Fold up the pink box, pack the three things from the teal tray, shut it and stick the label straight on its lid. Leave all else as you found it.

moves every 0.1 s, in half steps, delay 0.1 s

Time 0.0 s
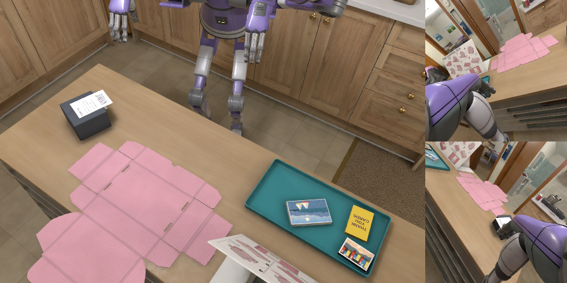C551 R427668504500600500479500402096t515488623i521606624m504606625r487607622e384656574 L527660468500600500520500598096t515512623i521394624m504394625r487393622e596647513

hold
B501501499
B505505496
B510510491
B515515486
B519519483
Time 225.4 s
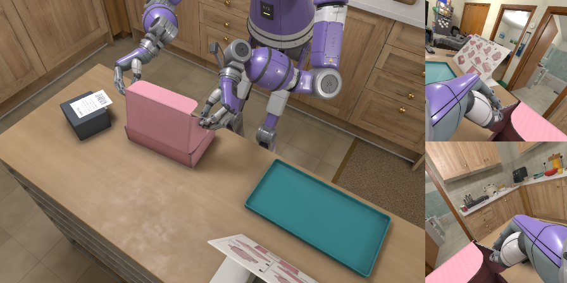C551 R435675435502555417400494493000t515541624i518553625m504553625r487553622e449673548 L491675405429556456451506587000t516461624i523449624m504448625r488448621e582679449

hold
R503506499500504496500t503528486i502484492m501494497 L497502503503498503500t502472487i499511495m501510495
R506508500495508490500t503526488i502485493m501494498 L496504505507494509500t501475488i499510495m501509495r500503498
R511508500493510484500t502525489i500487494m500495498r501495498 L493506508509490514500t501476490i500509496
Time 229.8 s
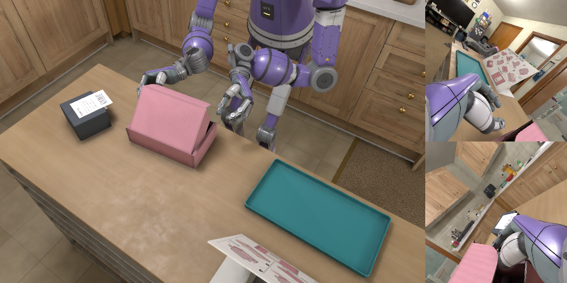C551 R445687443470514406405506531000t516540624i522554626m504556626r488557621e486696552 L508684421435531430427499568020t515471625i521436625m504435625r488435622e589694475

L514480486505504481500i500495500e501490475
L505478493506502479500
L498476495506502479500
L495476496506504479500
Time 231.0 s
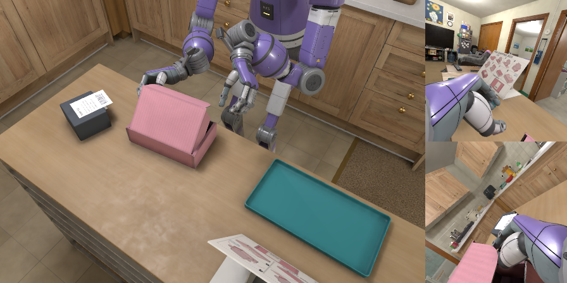C551 R445687443470514406405505531000t516540624i522554626m504555626r488557621e486696552 L509671417451566443437519576031t514476625i521430625m504430625r488430622e576691468

L495478496510502480500t501506500i500494500m500495500r500494499
L491482496510502480500t501500500i499500500m501500500r500500499
L491482496510504480500t500505500i500496500m500496500r500495500e459486490
L491482496511504483500t500509500i500492500m500492500r500491500e450494513
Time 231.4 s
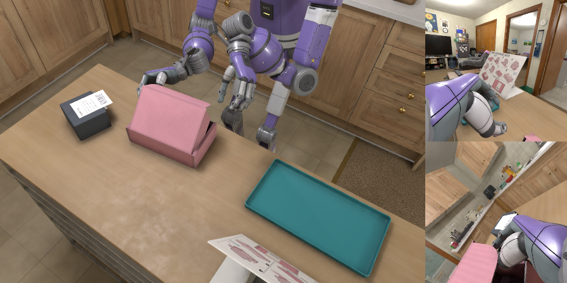C551 R445687443470514406405505531000t516540624i522554626m504555626r488557621e486696552 L508667416460576449442522578035t515478625i521428625m504428625r488428621e569688464

L488484498511504483500m500491500r500491500e442496527
L485488501511504483500e442494529
Rt500508498i499496498m500496498 L485490501511504483500e444490528
L483492500511504483500e447488527
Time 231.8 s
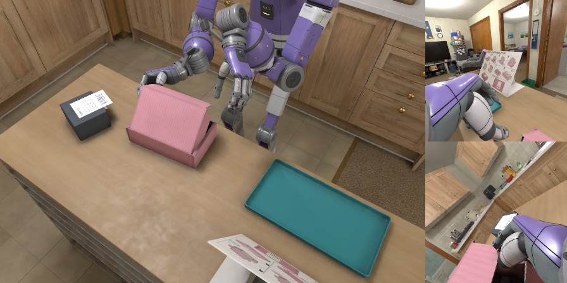C551 R445687443470514406405505531000t516540625i522554626m504555626r488557621e486696552 L505664417468584457447522582053t515487625i521419625m504419626r488419621e558686467

L482492502510508487500e462488515
L482494502508514490500e478490502
L489496500505514493500e491494496
hold
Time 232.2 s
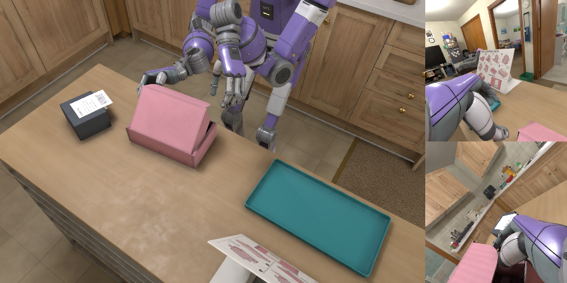C551 R445687443469514406405505531000t516540625i521554625m504555626r488557621e486696552 L502663417473590465456521587053t515488625i521419625m504419626r488418621e549684471

hold
L493498502503508499500
L485496501508516497500
L482494502508520495500
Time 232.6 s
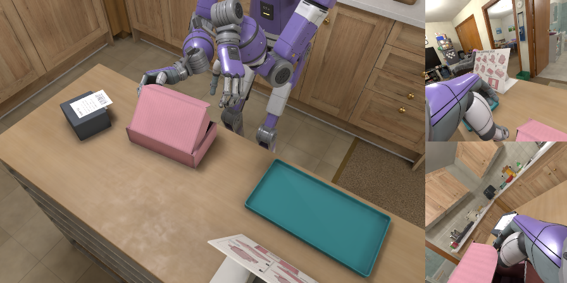C551 R445687443469514406405505532000t516540625i521554625m504555626r488557621e486696552 L501663417473591468461520590053t515488625i521419625m504419626r488418621e549683470

L482494502507520494500
L482494502507520494500
L482496502507520492500e485490501
L482496502507520492500
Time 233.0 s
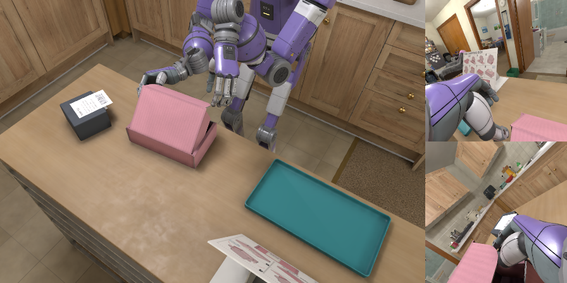C551 R445687443469514406405505532000t516540625i521554625m504555626r488557621e486696552 L497662418473594477475516595053t515488625i521419625m504419626r488418621e546681469

L482496502507520494500
L482494502507520494500
L482494502505520493500e484488498
L482496502505520491500e483488500
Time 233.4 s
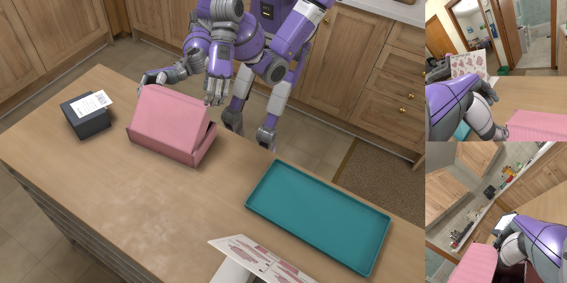C551 R445687443469514406405505532000t516540625i521554625m504555626r488557621e486696552 L494661419475596485490512599053t515488625i521419625m504419626r488418621e544679468

L482498502505520491500e486488499
L484496502505520493500e488488498
L482496502505520493500e488490498
L484502502505520493500e491490495
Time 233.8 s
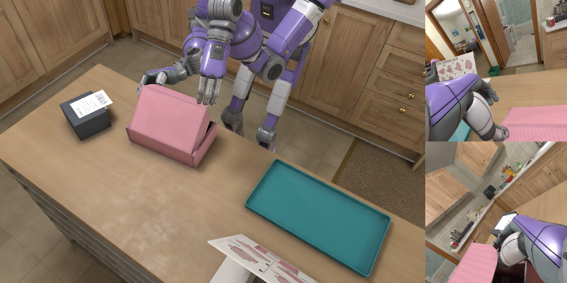C551 R445687443469514406405505532000t516540625i521554625m504555626r488557621e486696552 L490660419479598492505509599053t515488625i521419625m504419626r488418621e540676468

Rt499508497 L483504504503520493500e497492490
L483506504504520491500
L483508504504520491500
L485510505503520493500e505496487
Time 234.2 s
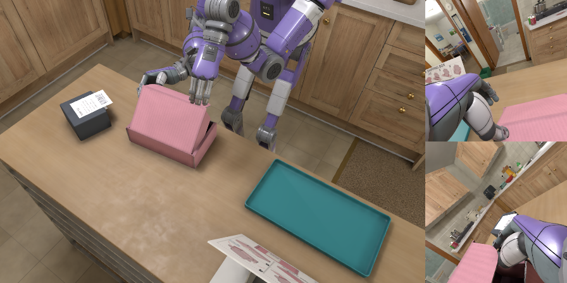C551 R445687443469514406405505532000t515540625i521554625m504555626r488557621e486696552 L487661420485599498520505598053t515488625i521419625m504419626r488418621e539675466

L485510505503522493500e511496478
L486512503503520493500e515494473
L486512503501520492500e515492472
L485512505501520492500e518492470
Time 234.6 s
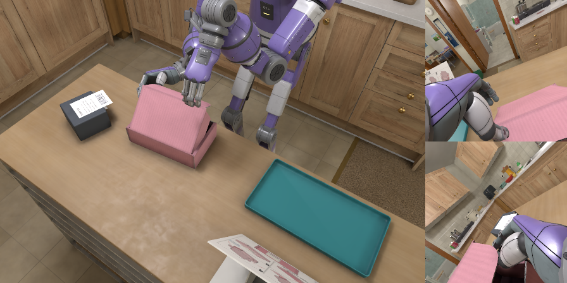C551 R445687443470514406405505531000t515540625i521554625m504555626r488557621e486696552 L484663421491600502534502594053t515488625i521419625m504419626r488418621e541673462

L484512507501520492500e516490470
L485514505502520490500e516488470
L485514505502520490500e515486472
L485516505501520492500e517486472
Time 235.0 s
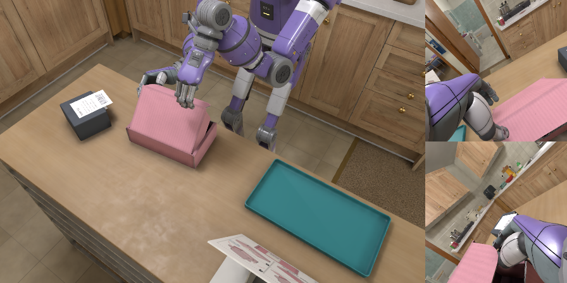C551 R445687443470514406405505531000t515540625i521554625m504555626r488557621e486696552 L481666423498600503548498588053t515488625i521419625m504419626r488418621e544671456

L485518505502520494500t500499500m500501500r500501500e516490474
L487520506500518494500e516488474
L488522504501518492500t500496500i500503500m500503500r500503500e518488477
L491530501501518498500i500502500m500501500r500504500e528498479
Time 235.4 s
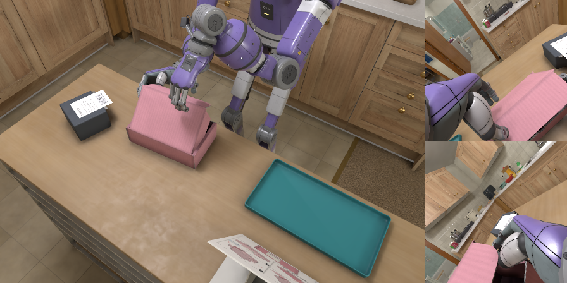C551 R445687443470514406405505531000t515540625i521554625m504555626r488557621e486696552 L479670424504600503559495580052t515487625i521419625m504420626r488419621e548669450

L496540500500516504500t500492499i500504500m500502499r500503500e538510485
L500532500502510505500t500500499i500501500m500501500e529512492
Lt500496500i500503500m500503500
L498504499t500502500i500501500m500501500
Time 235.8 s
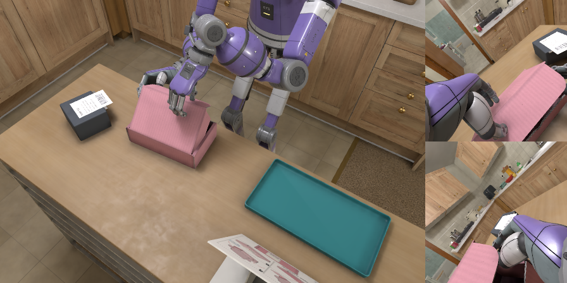C551 R445688443470514406405505531000t515540625i521554625m504555626r488557621e486696552 L478676424503600504567495574045t515482624i521423625m504422625r488423621e554669447

hold
Rt500506498i500498499 L500502500
Rt500502500i500499500m500499500 L507504503497496501500t500501501e510504497
R500500504t500499500i500501500m500501500 L512508507497492501500e517506496
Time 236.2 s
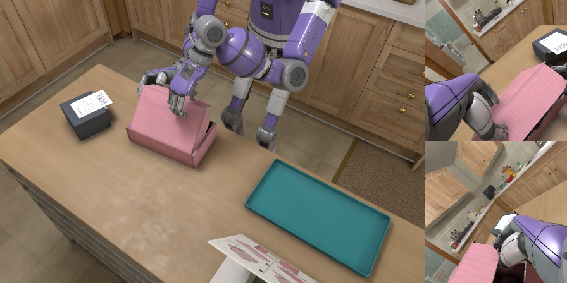C551 R445688443470514406405505531000t515539625i521554625m504555626r488557621e486696552 L478676424503600504567495574045t515484624i521424625m504423625r488423621e554669447

R514502529t500499500i500501500m500502500r500502500 L510506506
R521502555t500498500i500502500m500502500r500503500
R495496573t500498500i500503500m500503500r500503500e492494570
R457486571502500501500i500502500m500502500e465484568 L500502500497500501500t500499500m500502500r500502500
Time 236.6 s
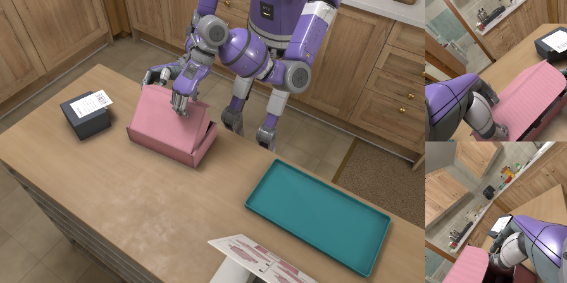C551 R448688451470515406405506531004t515537625i521556625m504557626r488559621e488696558 L479677425503600503564496577046t515484625i521423625m504423625r488423621e556670446

R435480556507500505500t500493499i500507500m500506499r500507500e450476558 L501508503490500509500t500493499i500504500m500501500r500506500e526508495
R435478541513498510500t500488499i500512500m500511499r500510500e445474543 L502514505481500516500t500491499i500505500m500501500e546514492
R453478522521496517500t500489500i500511500m500510500r500511500e448476523 L506518507475500520500t501491499m500501500r500504500e554524499
R473482504526496521500t500493500r500505500e457482507 L505522508474500522500i500506499m500502500r500502500e554532510
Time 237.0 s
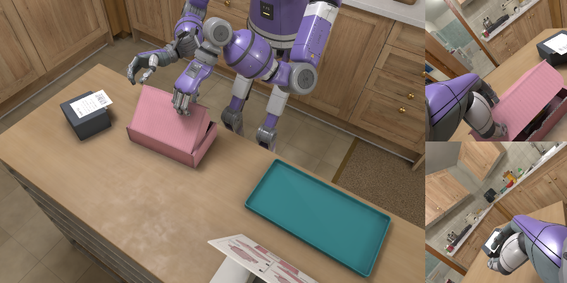C551 R435684462470520407405498531022t515528624i521565625m504566625r488568621e479692570 L480678425495600493564509576041t514480624i521425626m504424625r488428621e560671446

R484484496530496522500r500501500e461484496 L505522508474500524500r500502500
R487484495530496522500i500501500e464482494 L505524508474500524500t501495499i500506499m500503500r500502500
R487484495530496522500 L505526510472500523500t501495499r500502500
R487484495530494522500 L504528512472500521500r500502500
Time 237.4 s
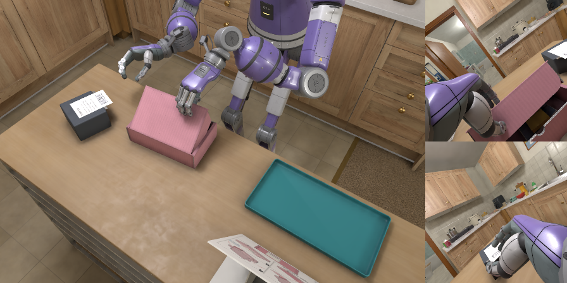C551 R432681461468534411406477525030t515524624i521570625m504570625r488571621e470688571 L480682426478594474560534572035t514477624i521428625m504427625r488430621e571678448

R487484495530494522500 L505526510478500519500t502495500i500504500m500501500
R487484495530494522500 L503520508484500513500m500501500r500501500
R488486493530496522500 L501512503493500508500i500505500m500501500r500501500
R486484492529496524500e463476490 L498508499497500503500t502495499i499506499m500502500r500502500
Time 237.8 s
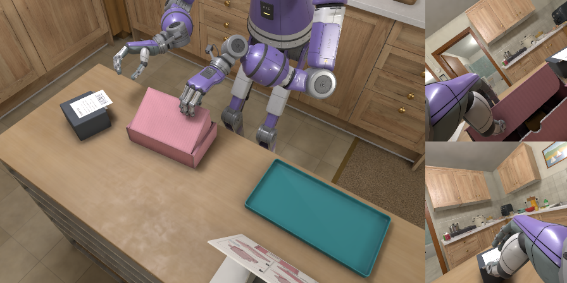C551 R429678461465547419411457514030t515524624i521570625m504570625r488571621e463684569 L481686428468586461556550566032t515475624i521429625m504429625r488432621e580683454

R487486495530494522500 L498504499m500502500r500502500
R487486495530494522500 Lr500502500
R488486493530494522500 Lt502495499
R488486493530496522500
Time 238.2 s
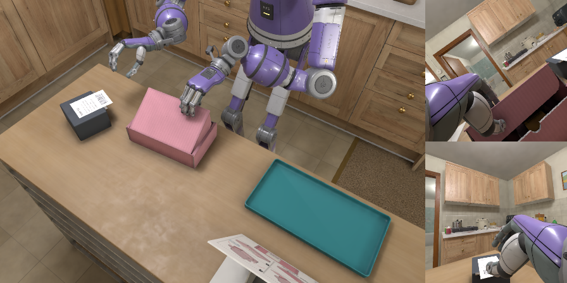C551 R426675460459557429419441500030t515524624i521570625m504570625r488571621e456679568 L481686428467586460555551566030t515475624i520430625m504430625r488434621e581684454

R487484495530496522500 Lt502497500i500504500
R490486494530494522500 Lt501498500i500503500
R490486494530494522500e471474491 Lt501499500
R488486493530496522500e472474489 Lt501500500i500502499m500499500
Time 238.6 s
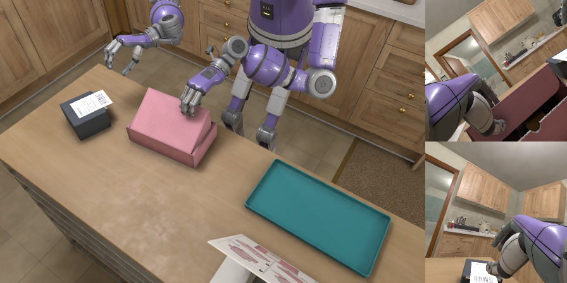C551 R424672459451564441430431483030t515524624i521570625m504570625r488571621e451675565 L481686428467586460555551566030t515475624i521429626m504430625r488434621e581684454

R487486495528496522500
R488486493528494522500
R491490495523496518500 Lt500499500
R493492495518496514500 Lt500498500i500503500m500501500
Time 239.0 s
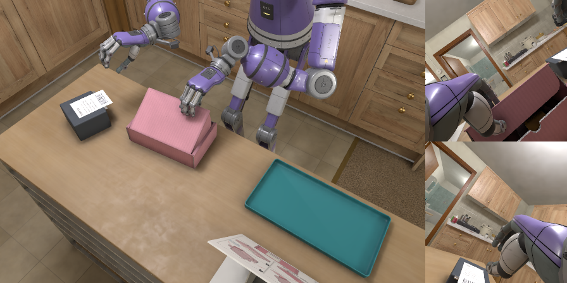C551 R421670458442566453443426466031t515524624i521570625m504570625r488571621e446670563 L481686428467586461555551566032t515476624i521429625m504429625r488435621e581684454

R496496499510498506500 Lt500496500i500504500
hold
R500500500500500500500 Lt501497500i500503500
Lt501499500
L498506499t500499500i500502500
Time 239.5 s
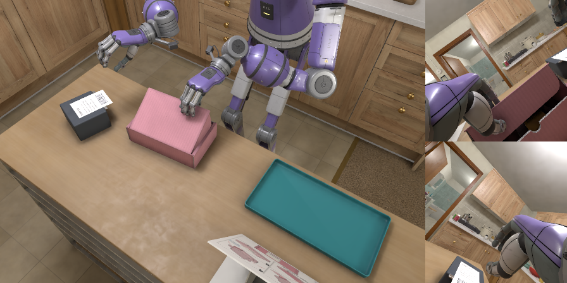C551 R420669458440567456446426460031t515524624i521570625m504570625r488571621e445669562 L481686428467586461555551566031t515476625i521430626m504430625r488435621e581684454

L502518505494502504500i500501500
L505528510491502507500t500499500i500499500
L506522511503502497500t500501500m500498500r500498500
L503512508519500484500t500499500i500501500m500499500r500499500
